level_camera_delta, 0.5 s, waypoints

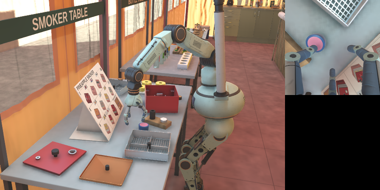R -33 722 1472, 0 100 0, -100 0 7, 89, tips 0 -53 147, 45 26 147, -45 26 147. Base. Camera 785, 1 37 93, 100 -2 0

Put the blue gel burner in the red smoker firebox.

R555500495500501500501i501500500m500500500 B500500500
